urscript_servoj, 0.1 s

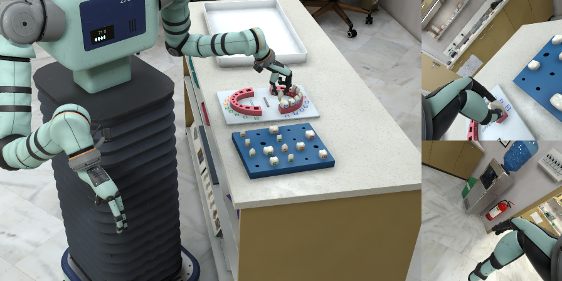R joints 20 23 1 116 57 -115 52, 475 -278 206, 0 0 -100, 100 0 0, 81, tips 13 -10 103, 18 89 104, 3 90 105. L joints -25 16 25 131 33 -101 75, 225 486 112, 1 -1 -100, -48 -88 1, 7, tips 13 -26 104, 13 -53 105, 6 -38 54. Torso joints 319. Base. Camera 1292 -669 999, -64 52 -57, 63 77 0
servoj([0.3506, 0.3999, 0.0182, 2.0178, 0.9984, -2.0132, 0.9083]) # right
rq_move(0) # right
set_thumb([0.013, -0.010, 0.103]) # right
set_index([0.018, 0.089, 0.104]) # right
set_middle([0.003, 0.090, 0.105]) # right
servoj([-0.4341, 0.2751, 0.4383, 2.2926, 0.5834, -1.7584, 1.3168]) # left
rq_move(232) # left
set_thumb([0.013, -0.026, 0.104]) # left
set_index([0.013, -0.053, 0.105]) # left
set_middle([0.006, -0.038, 0.054]) # left
set_torso([0.319])
set_base([0.000, 0.000, 0.0000])

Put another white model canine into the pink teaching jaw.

servoj([0.3512, 0.3997, 0.0179, 2.0181, 0.9984, -2.0145, 0.9092]) # right
servoj([-0.3595, 0.2225, 0.5997, 2.2003, 0.5336, -1.9076, 1.5067]) # left
rq_move(255) # left
set_thumb([0.014, -0.031, 0.102]) # left
set_index([0.014, -0.047, 0.104]) # left
set_base([0.000, 0.000, 0.0001])
